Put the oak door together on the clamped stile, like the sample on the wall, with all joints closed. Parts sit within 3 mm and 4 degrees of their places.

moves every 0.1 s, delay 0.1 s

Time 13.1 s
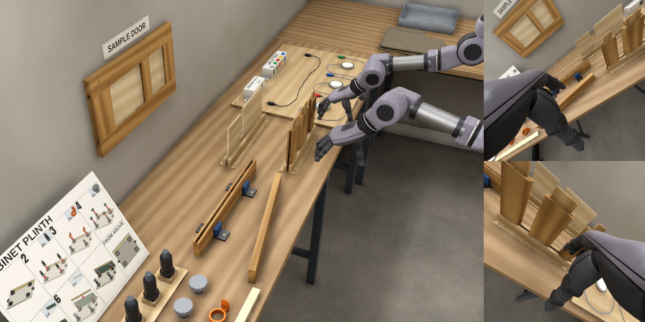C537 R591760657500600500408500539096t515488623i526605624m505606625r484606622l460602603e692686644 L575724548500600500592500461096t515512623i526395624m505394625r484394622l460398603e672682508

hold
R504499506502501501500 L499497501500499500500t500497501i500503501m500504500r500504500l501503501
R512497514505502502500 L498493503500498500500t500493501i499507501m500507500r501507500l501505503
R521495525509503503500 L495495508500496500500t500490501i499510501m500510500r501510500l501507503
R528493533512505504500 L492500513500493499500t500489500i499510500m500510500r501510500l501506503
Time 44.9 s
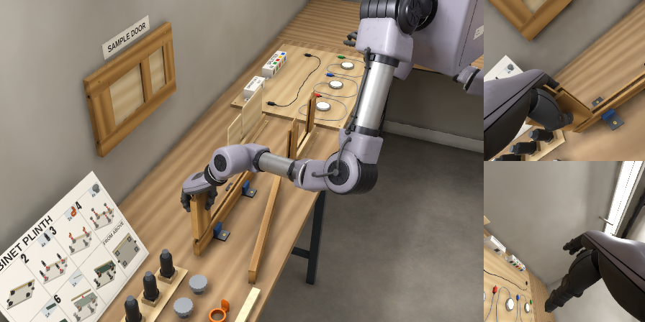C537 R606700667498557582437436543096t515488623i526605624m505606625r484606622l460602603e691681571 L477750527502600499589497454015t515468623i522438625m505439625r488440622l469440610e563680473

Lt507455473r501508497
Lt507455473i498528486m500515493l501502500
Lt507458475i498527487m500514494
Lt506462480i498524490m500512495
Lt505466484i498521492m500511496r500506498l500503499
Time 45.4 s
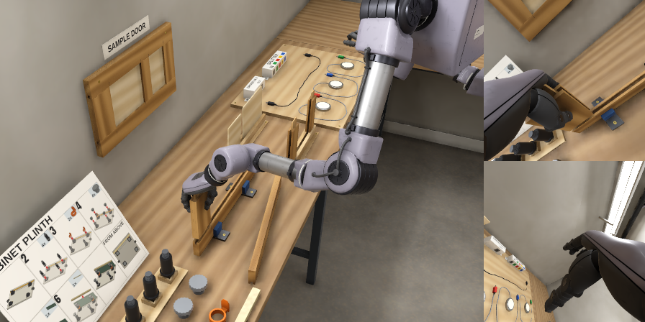C537 R606700667498557582437436543096t515488623i526605624m505606625r484606622l460602603e691681571 L477750527502600499589497454014t515468623i522438625m505439625r488440622l470442609e563680473

L500501500t504472488i499517494m500509497
L500506500t503475490i499515494m500508497r500505498
L501512499t503478492i499514495m500506497l500501500
L503518499500499500500t502480493i499512496m500505498r500503499
L505522498t502478492l500501500
L506521498t503473489i499513495m500505498
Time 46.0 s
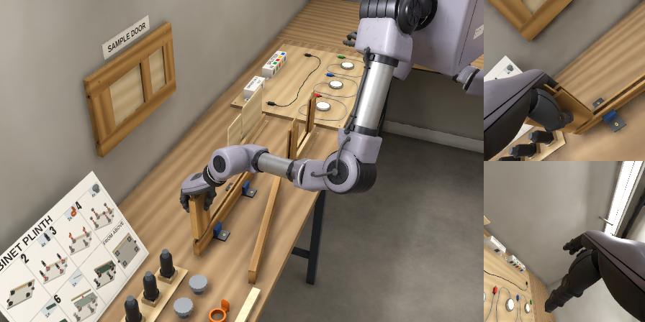C537 R605701667498557582437436543096t515488623i526605624m505606625r484606622l460602603e691681571 L476752527501600499589498454015t515470624i522440625m505440624r488442621l470443609e563681475

Lt504470488i499514494m500506497r500503499
Lt504469487i499515494m500507497
Lt504468486i499516494
L504510498t504466485l500502500
L506514498t504467485
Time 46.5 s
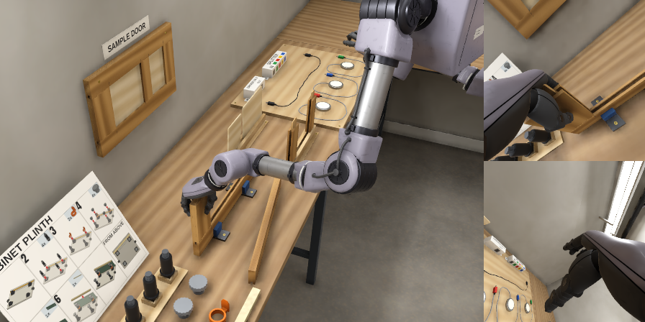C537 R605701667498557582437436543096t515488623i526605624m505606625r484606622l460602603e691681571 L476754527501600499589498454014t515469624i522440625m505441624r488442621l470443610e564681476

L508518497t504467486l500501500
L508519497t504468486l500500499
L508519497t504469487i499515494
L508519497
Lt504470488i499514495m500506498
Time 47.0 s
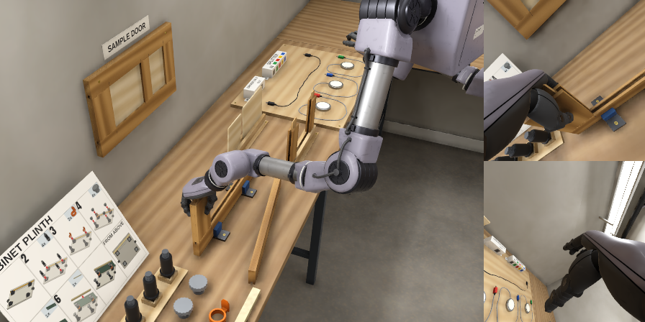C537 R605701667498557582437436543096t515488623i526605624m505606625r484606622l460602603e691681571 L476754527501600499589499454014t515470624i522440625m505441624r488442621l470443609e564682476

L508517497t502477492i499511496m500504498r500502499
L504510498t501492498i500504499m500502500r500501500
L501502500t500501500i500499500m500499500r500499500
L500501500l500499500
L500501500r500499500l500498500
